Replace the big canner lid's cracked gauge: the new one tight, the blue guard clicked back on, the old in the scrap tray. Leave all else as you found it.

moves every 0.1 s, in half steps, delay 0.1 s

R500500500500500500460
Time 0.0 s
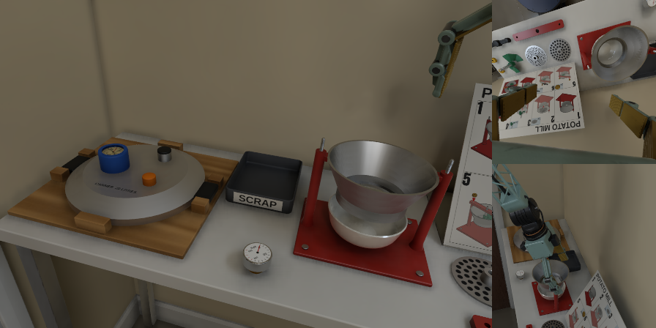C530 R600541369518593532420495560176e590363279

R489500502501504502460
R474502504502510509460
R446504510504522517460
R420504516508534527460
R397506519509542533460
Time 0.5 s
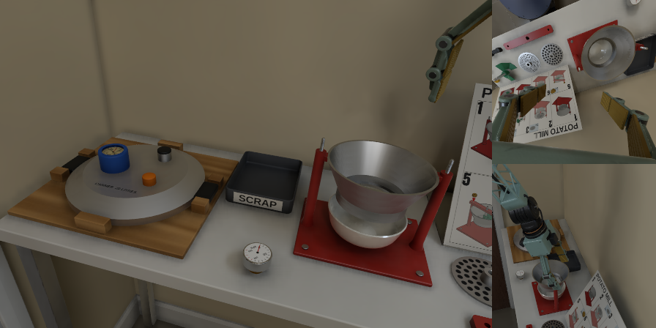C530 R590541371513593533431485571127e587363280

R389508520508546537460
R384510521507546541472
R382510520507548543500
R385508519505548542500
R383512518503548540500
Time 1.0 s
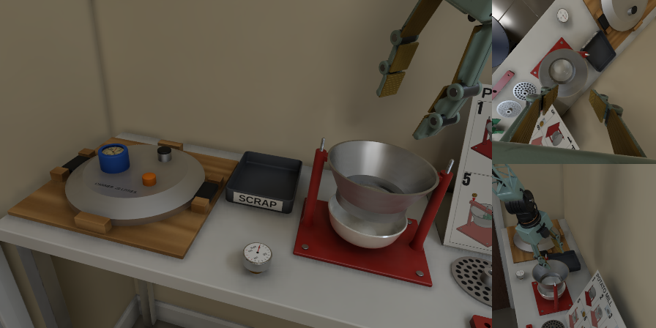C530 R561542376498593536476465590085e579365283

R383514518503546540500
R379514517501546539500
R381512516501546539500
R378514515501548539500
R376514514502540535500
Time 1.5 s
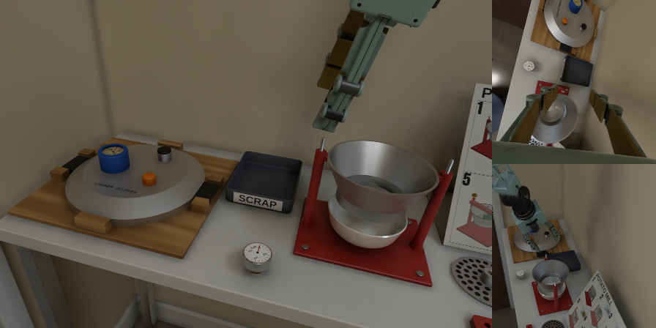C530 R532544383485591540527465590085e569369288

R374514512503526530500
R372518512503516523500
R378522515504514519500
R382532514502512519500
R384542514502512519500
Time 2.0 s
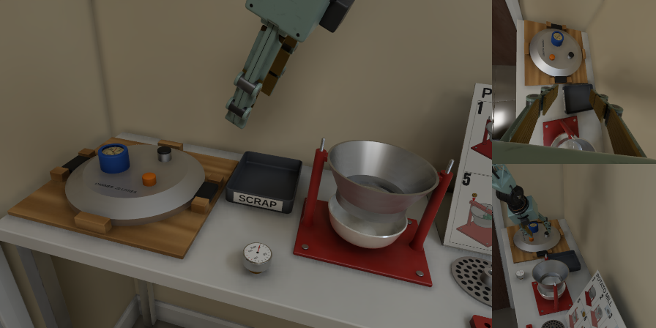C530 R503549387476587544550472582085e554376295

R386544515499512520500
R388546515499514520500
R391546518499514520500
R391548518499514522500
R393546518499512522500
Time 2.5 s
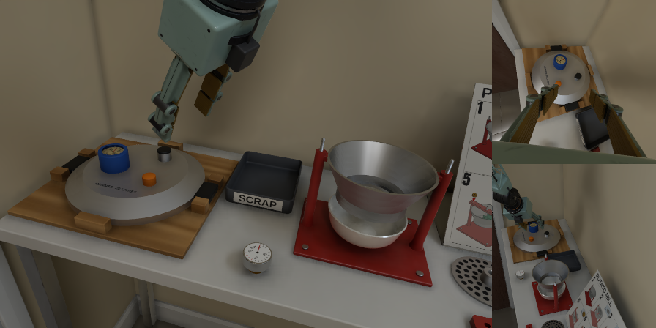C530 R475561391469583546564483575085e536388305

R393546518499512522500
R395544519499514522500
R401544518499514524500
R421536515499510520500
R444526510501506515500
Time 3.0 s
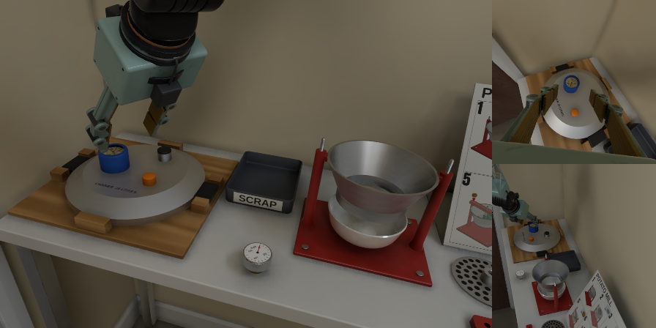C530 R449572396461579548575497566085e520402311

R468512507502504511500
hold
hold
R502498499500498500500
hold
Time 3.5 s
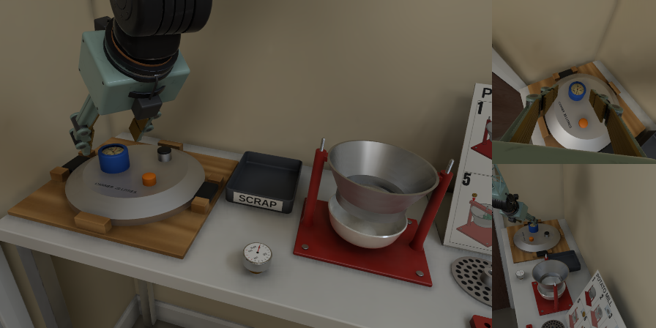C530 R445574397458577549576500565085e517405313

hold
hold
R500504502500500500491
R498514510
R494528519
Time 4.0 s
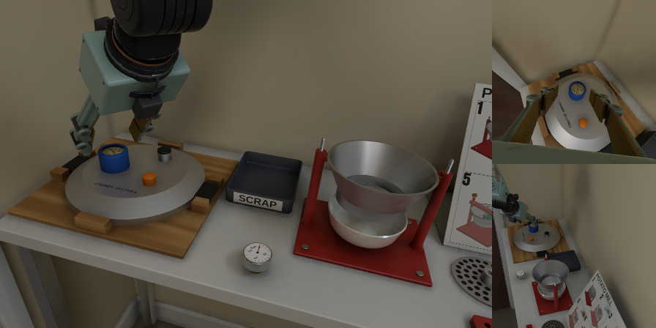C530 R445575397458577549576500565076e517406313

R491544531500502500500
R488552536
R486548534
R486538525
R490524516
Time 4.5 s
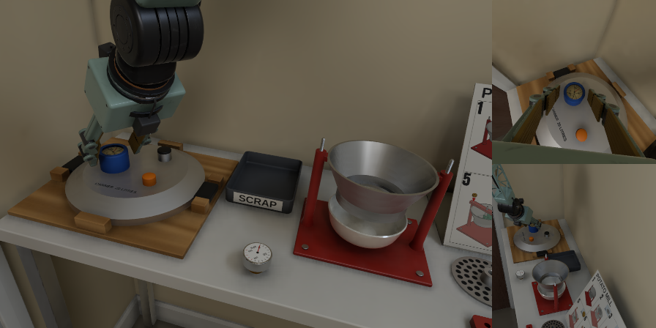C530 R442586405459577549576500565076e513417321

R491516510
hold
R498504501
R500500500502500500460
R500500500500500500460
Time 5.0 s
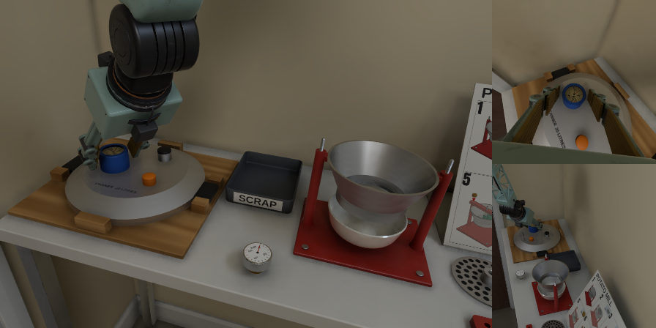C530 R441588406459577549576500565076e511419323

R500500500500500500460
hold
R500500500500500502460
R500500500500502500490
R500500500500502500490
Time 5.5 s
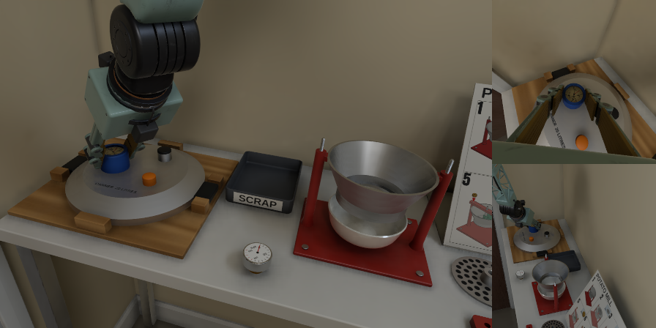C530 R441588406459577549577499564056e511419322

R500500500500500502490
R500500500
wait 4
R500494500
R500486500
R500468500
R500458500
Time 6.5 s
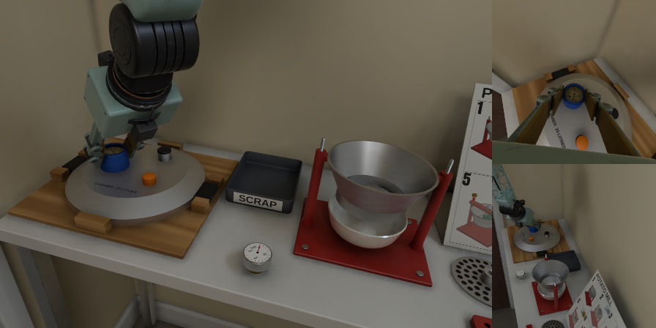C530 R441586406458576549577500564055e512417321

R500442500
R500432500
R500442500
R500458500
R498478500
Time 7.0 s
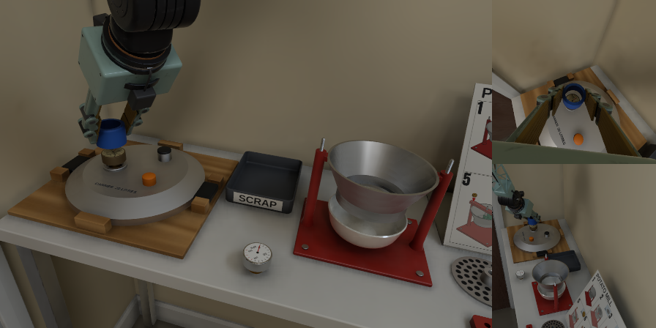C530 R441572406459577549577500564055e517407316

hold
hold
hold
R513504487
R530510468
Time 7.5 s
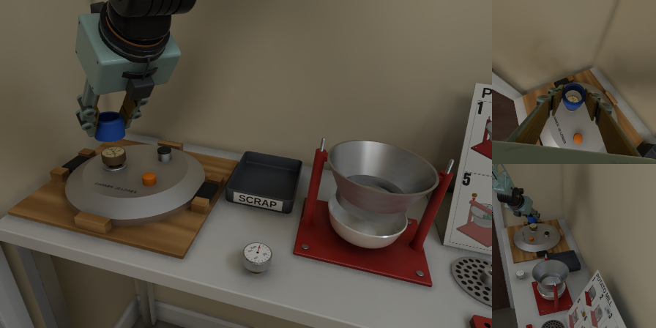C530 R441570406458576549577500564055e518406315

R552518444
R564524427
R572528418
R577528415499502498500
R578530413
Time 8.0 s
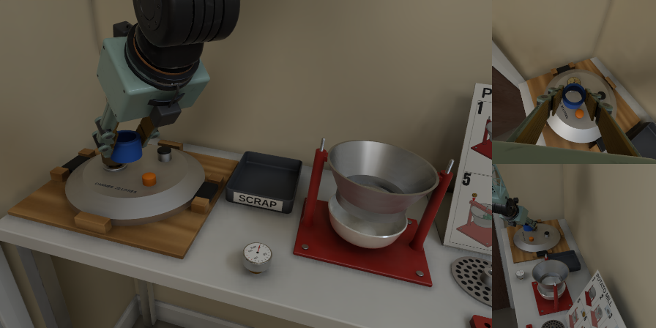C530 R456575390458575550577500564055e521402312

R576532413
R575532417
R569536424
R552552442
R532568466
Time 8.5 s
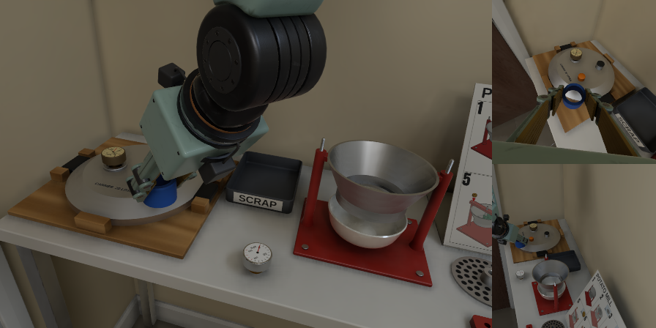C530 R475583369458576550577500564055e520404314

R513570487
R505556495
R500538498
R500522500
hold
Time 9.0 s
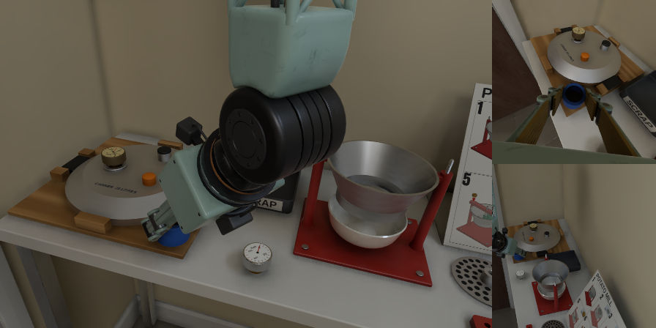C530 R478597366459576550577500564056e515415321

hold
R500506502498500500520
hold
hold
hold
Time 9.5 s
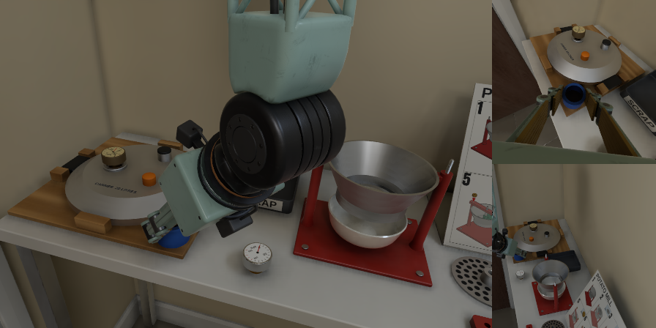C530 R478598366459576550577500564067e514415322

hold
hold
hold
hold
R500484500
R500466500500502500500
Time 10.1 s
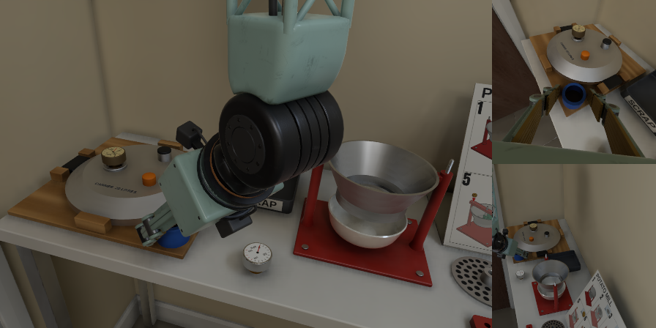C530 R478598366459577549577500564076e515414321

R498440500498504501500
R495426505493508503500
R489434514482522508500
R478454524472538516500
R470478534463554520500
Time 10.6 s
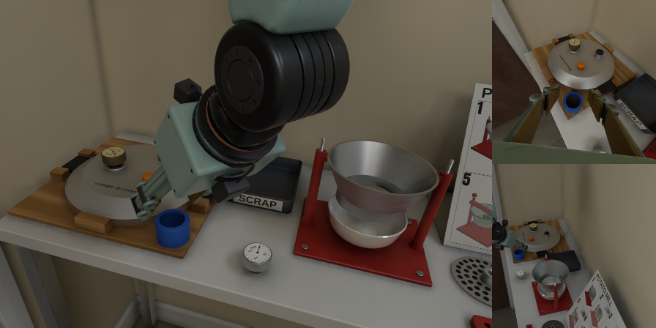C530 R476583368461579548584509554076e523399310

R467488537458562523500
R464494539458566521500
R466494539461566520500
R465492537463568518500
R467494537465568517500
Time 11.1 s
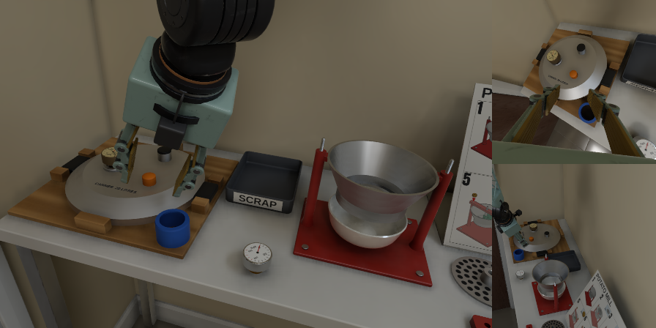C530 R467580377470588537593535493076e523398309

R472498531472554514500
R481498520481538510500
R486496515488528506500
R480494514491526504500
R484496515489528504500
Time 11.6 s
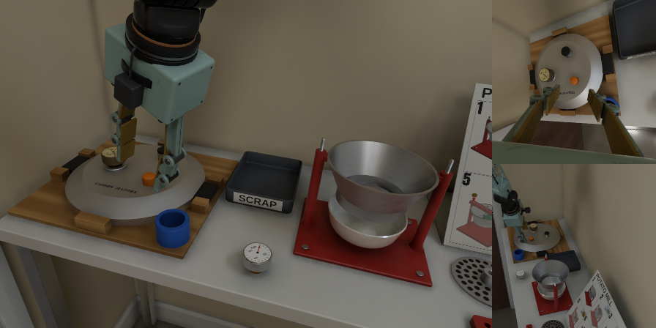C530 R462579384476593529578536449076e522401311

R483498519485538505500
R477498528480550506500
R472496533478562507500
R467496536476568507500
R467494536476572505500
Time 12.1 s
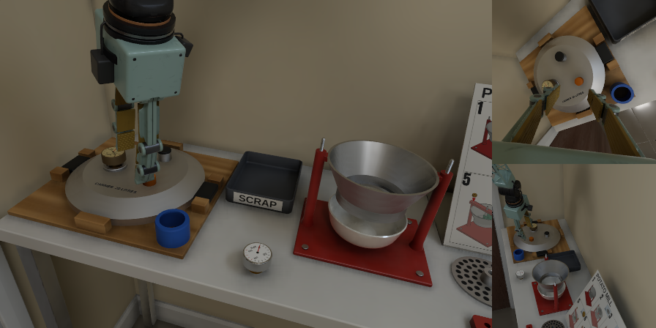C530 R456578390483596522547527416076e518407315

R467496537477574503500
R466496539477576501500
R466496539480576499500
R464496541482578498500
R465496537484576496500
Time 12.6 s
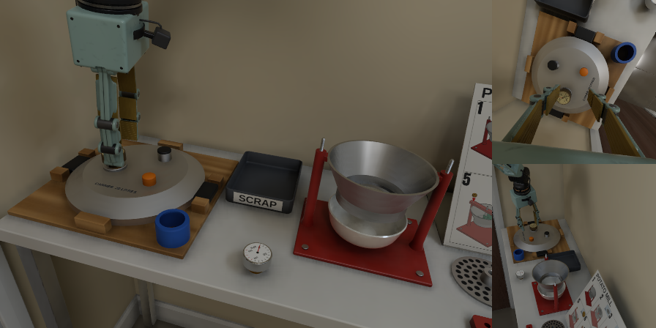C530 R447577400493599508482507402076e511420323

R467496536487572495500
R475500527491554496500
R483500519495536497500
R494500509498518500500
hold
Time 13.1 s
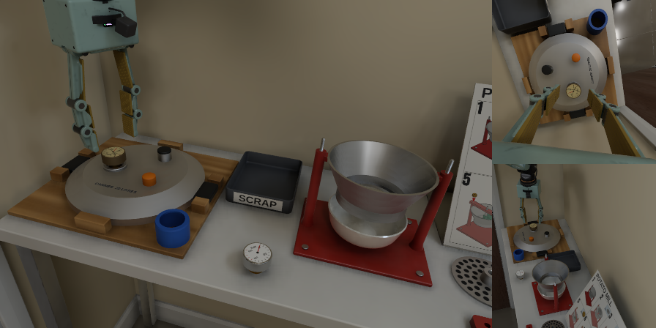C530 R441576407501600500437500423076e506432329

hold
hold
hold
hold
hold
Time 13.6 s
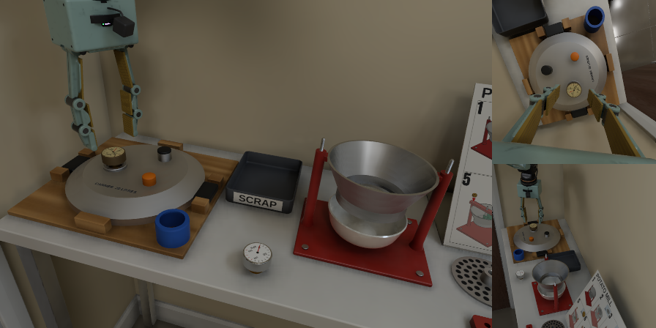C530 R441576407500600500436500423076e506431329

R498516500500500500488
R498532501
R498548501
R500548500
R500540500
R500530500
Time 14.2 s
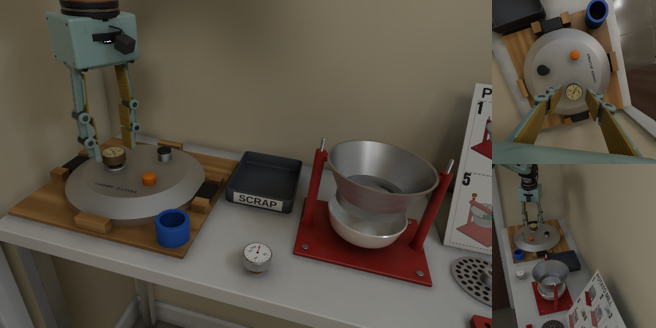C530 R440585407500600500436500423064e504437332

R500514500
hold
hold
R500498500500500500460
R500500500500500500460
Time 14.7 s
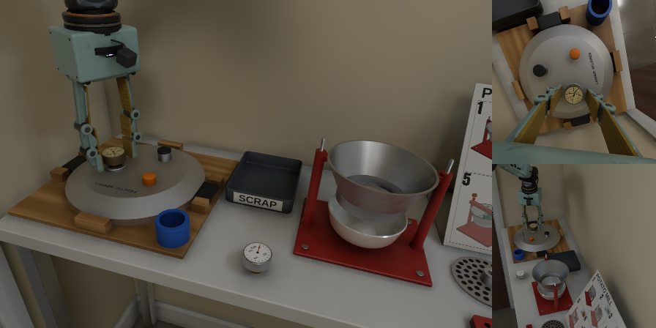C530 R440588407500600500436500423063e504438332

R500500502500500500460
R500500500500500500460
R500500500500500500490
R500500500500500500490
R500500500500500500490
hold
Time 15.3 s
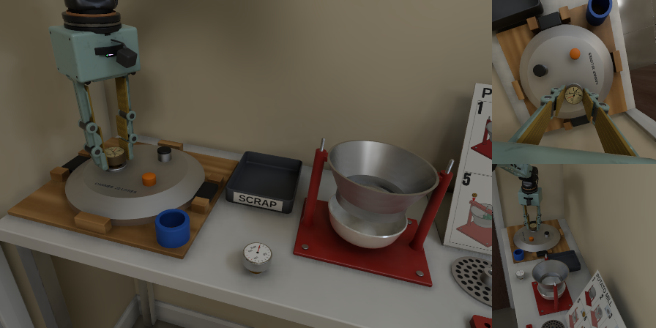C530 R440588407500600500436500423045e504438332

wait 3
R500500500500466500500
R500498500500432500500
R500498500500416500500
R500498500500416500500
R500498500500416500500
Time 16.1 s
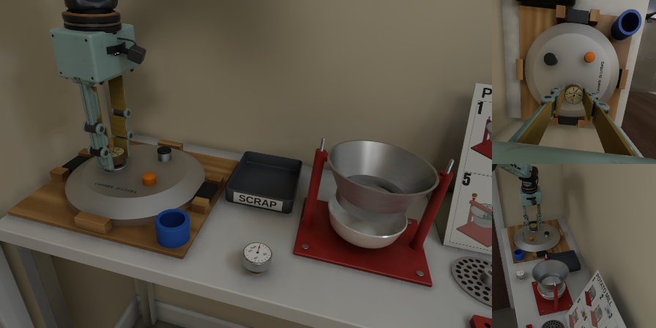C530 R440588407500600500484500401045e504438332

R500498500500416500500
R500498500500416500500
R500498500500416500500
R500498500500418500500
R500498500500418500500
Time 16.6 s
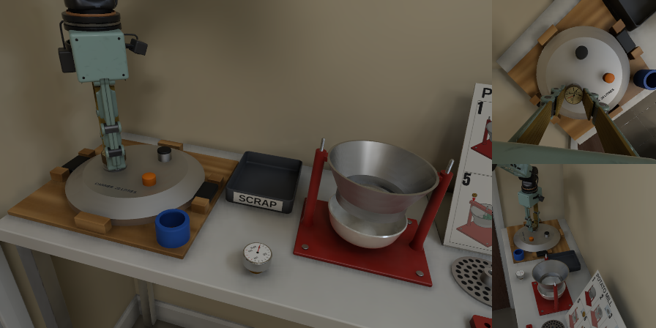C530 R440588407500600500556500417045e504438332

R500498500500418500500
R500498500500416500500
R500498500500416500500
R500498500500416500500
R500498500500418500500
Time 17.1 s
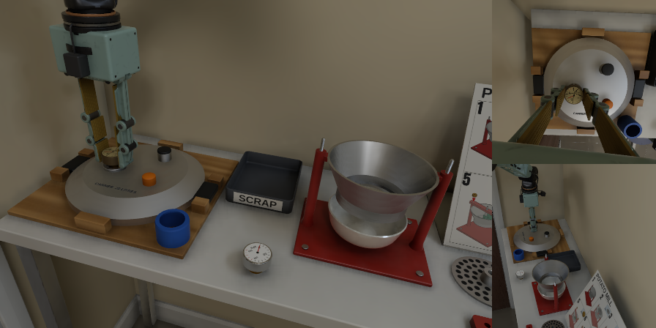C530 R440588407500600500598500478045e504438332

R500498500500418500500
R500498500500418500500
R500498500500416500500
R500498500500416500500
R500498500500416500500
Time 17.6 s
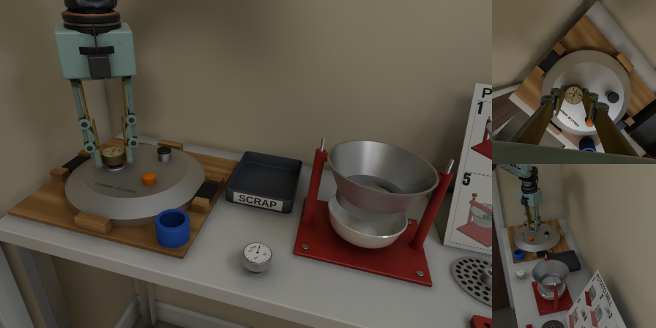C530 R440588407500600500586500551045e504438332

R500498500500418500500
R500498500500416500500
R500498500500416500500
R500498500500418500500
R500498500500418500500
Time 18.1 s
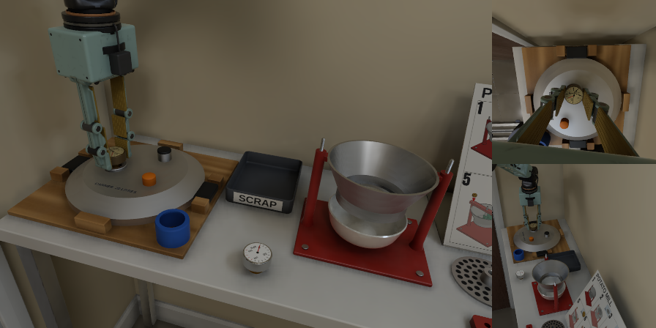C530 R440588407500600500528500596045e504438332

R500496500500416500500
R500496500500416500500
R500496500500416500500
R500496500500418500500
R500496500500418500500
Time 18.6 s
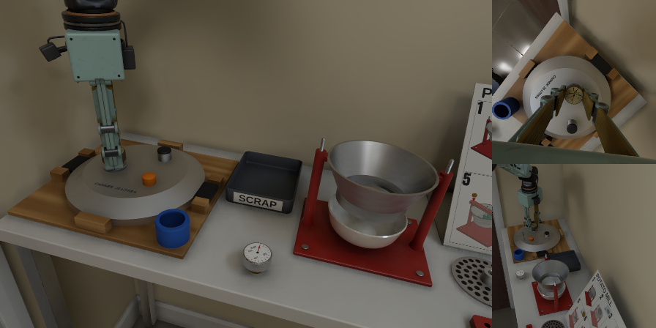C530 R440588407500600500454500589045e504438332

R500496500500418500500
R500496500500416500500
R500496500500416500500
R500496500500416500500
R500496500500416500500
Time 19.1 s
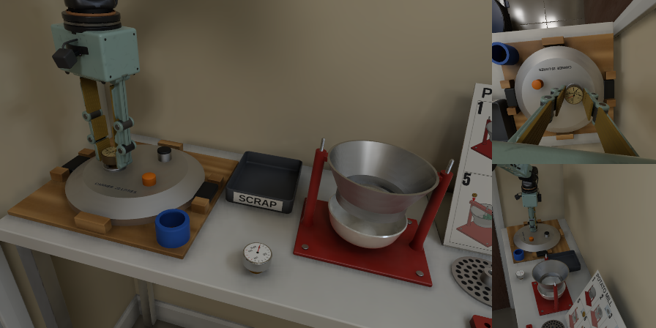C530 R440588407500600500406500533045e504438332

R500496500500418500500
R500496500500418500500
R500496500500418500500
R500496500500418500500
R500496500500442500500
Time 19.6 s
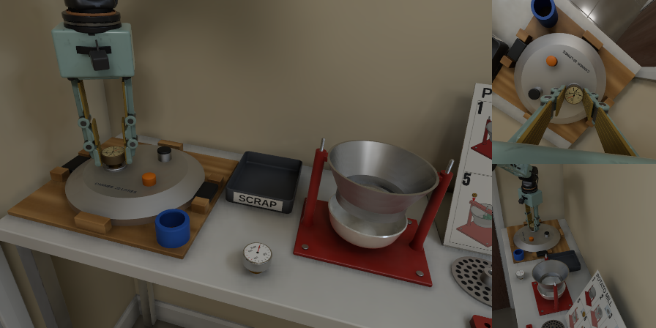C530 R440588407500600500408500461045e504438332

hold
hold
hold
R500496500500500500513
hold
hold
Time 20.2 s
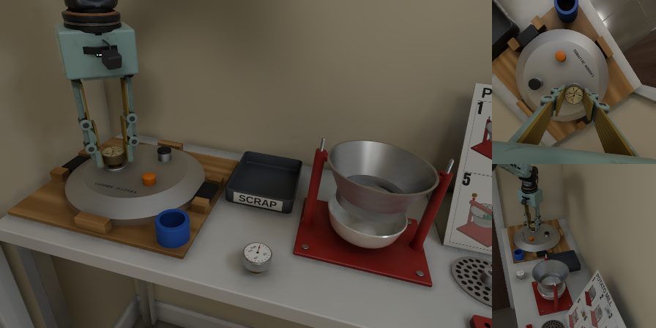C530 R440588407500600500413500451048e504438332

R500500500
R500502500500512500500
R500502500500544500500
R500500500500572500500
R500500500500582500500
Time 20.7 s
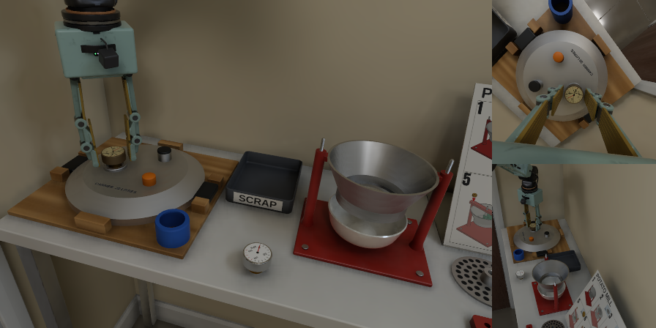C530 R440587407500600500405500469058e504438332

R500500500500582500500
R500500500500584500500
R500502500500584500500
R500500500500584500500
R500500500500582500500
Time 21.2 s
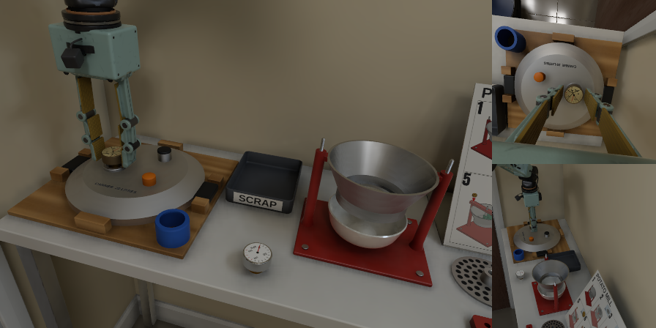C530 R440587407500600500410500543058e504438332

R500500500500582500500
R500500500500582500500
R500500500500584500500
R500500500500584500500
R500500500500582500500
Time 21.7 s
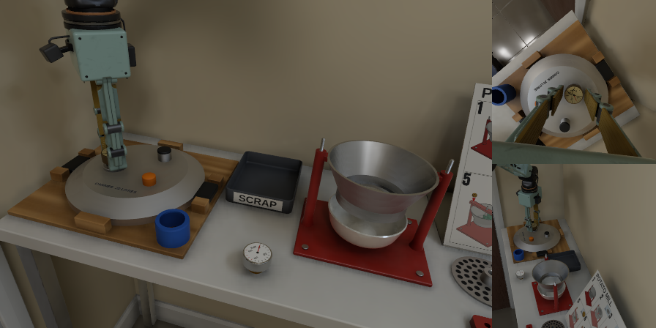C530 R440587407500600500464500593058e504438332

R500502500500582500500
R500502500500582500500
R500500500500582500500
R500500500500584500500
R500500500500584500500
